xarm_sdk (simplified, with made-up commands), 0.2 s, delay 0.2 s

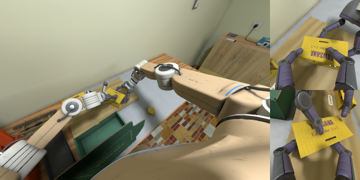R 504 -85 35, -2 71 -70, 95 24 22, 75, tips 0 -47 145, 0 44 147. L 523 -30 84, 61 -36 -71, -60 -79 -11, 71, tips 0 44 147, 0 -43 147. Base. Camera 89 -31 596, 59 -26 -76, -40 -91 0
right.set_servo_cartesian([504.5, -84.6, 34.7, 162.8, -42.6, 116.1])
right.set_gripper_position(502)
right.move_thumb(0.0, -46.7, 145.4)
right.move_index(0.0, 44.4, 147.3)
left.set_servo_cartesian([523.0, -30.3, 83.7, -171.5, -44.3, -43.0])
left.set_gripper_position(476)
left.move_thumb(0.0, 44.4, 146.6)
left.move_index(0.0, -42.8, 146.8)
base.move(0.0, 0.0, 0.0)

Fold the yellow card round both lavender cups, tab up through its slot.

right.set_servo_cartesian([504.7, -84.3, 23.0, 164.0, -41.2, 116.8])
right.set_gripper_position(546)
right.move_thumb(0.0, -53.6, 146.5)
right.move_index(0.0, 43.7, 147.5)
left.set_servo_cartesian([523.6, -31.3, 83.3, -171.4, -44.2, -43.1])
left.set_gripper_position(471)
left.move_thumb(0.0, 43.6, 145.9)
left.move_index(0.0, -43.1, 146.8)
